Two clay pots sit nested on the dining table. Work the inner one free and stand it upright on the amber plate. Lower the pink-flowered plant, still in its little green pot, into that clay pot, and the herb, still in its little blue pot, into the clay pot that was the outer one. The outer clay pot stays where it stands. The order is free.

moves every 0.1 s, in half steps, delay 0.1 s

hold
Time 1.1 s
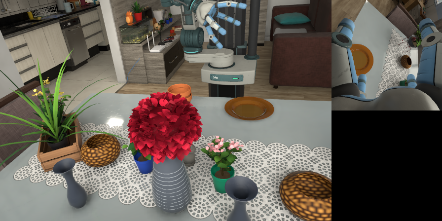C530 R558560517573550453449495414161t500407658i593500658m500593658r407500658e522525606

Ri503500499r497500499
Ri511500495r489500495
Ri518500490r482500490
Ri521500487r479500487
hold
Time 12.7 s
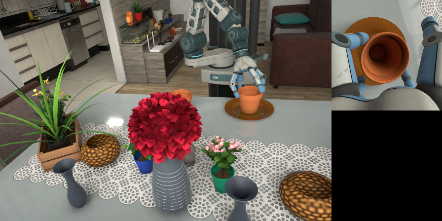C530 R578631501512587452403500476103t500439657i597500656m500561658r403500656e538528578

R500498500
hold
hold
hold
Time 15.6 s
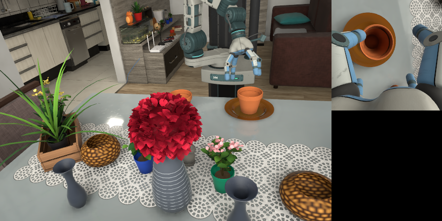C530 R572609505506588453406489468137t500432657i579500659m500588656r394500651e528525588

R476490427502482534500i495500500m500504499
R478498422502482534500i495500500m500505499
R479502419501482532500i495500500m500505499
R480506417501482532500i495500499m500504499
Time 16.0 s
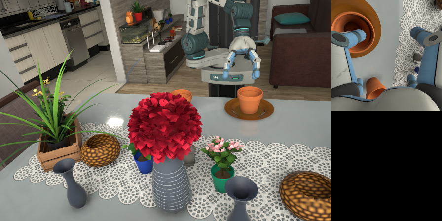C530 R566605490492589455416470455142t500432657i574500659m500593655r394500651e535526576

R481510414500482533500i495500499m500505499
R483512413500480533500i495500499m500505498
R483512413501480532500m500505498
R483512413501482532500m500505498
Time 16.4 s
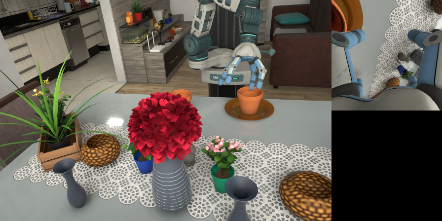C530 R561607472478586454432453443148t500432657i568500658m500599654r394500651e545530561

R483512413500482533500
R483512413500480533500m500504499
R481510414500480533500m500503498
R481512414500480533500m500503499e541542431
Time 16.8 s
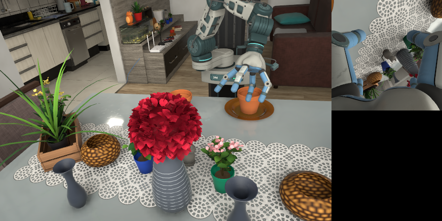C530 R557609454465581452453441434154t500432657i566500657m500604652r394500651e555535545

R483512413500480533500
R481512414500482533500m500501500
R483512413500480533500
R482516416500480533500
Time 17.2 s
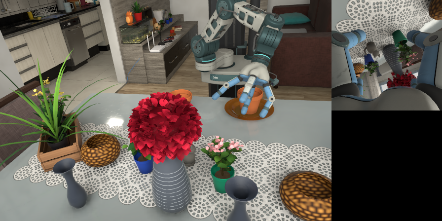C530 R553612436454572448478434428157t500432657i566500657m500607651r394500651e563544530

R478518418500480533500
R476524423500480533500
R474530428500480533500
R473534440501482530500
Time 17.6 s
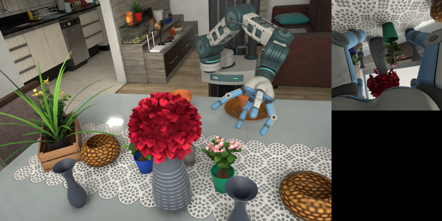C530 R549615419447561442504433426156t500432657i566500657m500607651r394500651e569553518

R474536452501484526500
R480530470499488518500
R488520483499492512500
R494508492
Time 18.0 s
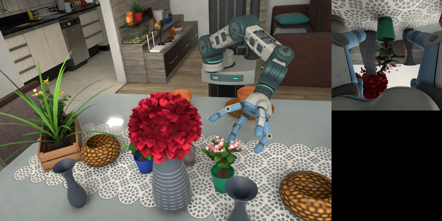C530 R543622408443552436524437426156t500432657i566500657m500607651r394500651e570562510

hold
hold
hold
R492504493
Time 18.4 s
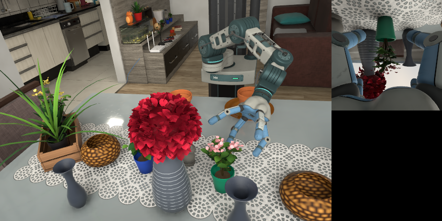C530 R542623407443550435527437427156t500432657i566500657m500607651r394500651e570563510

R481510482
R464518468
R451522454498502501500
R444520444
